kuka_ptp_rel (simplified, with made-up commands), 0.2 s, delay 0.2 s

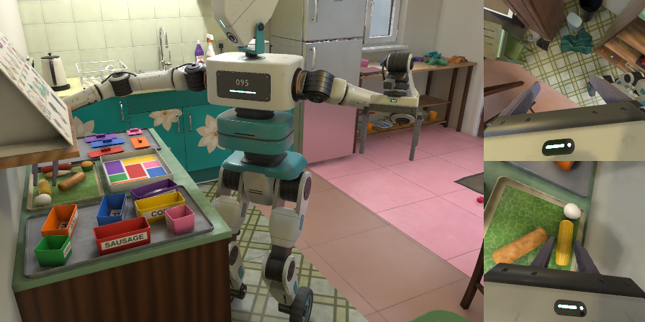R joints 71 75 -86 48 -52 61 -97, 516 -620 43, 48 27 -84, 78 -58 26, 50. L joints 126 122 -85 129 -84 115 -173, 226 499 220, 26 0 -97, 0 -100 0, 128. Torso joints 337. Base. Camera 1419 600 675, -83 -40 -39, -42 91 -2

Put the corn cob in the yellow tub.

R: PTP_REL {A1 -0.02, A2 -0.29, A3 0.07, A4 -0.64, A5 0.15, A6 0.32, A7 -0.33}
R: GRIP(43.0)
